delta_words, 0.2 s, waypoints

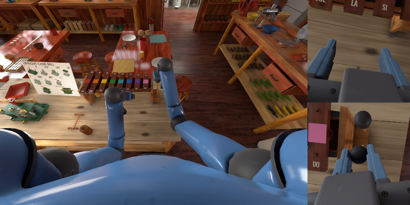R 34 543 540, -11 90 42, 97 0 25, 29. L -175 549 395, 1 83 55, 100 -1 -1, 75. Base. Head 0 57. Camera 1604, 0 84 54, 100 0 0

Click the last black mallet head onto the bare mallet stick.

R down 4 close 28 L near 1 B500500500
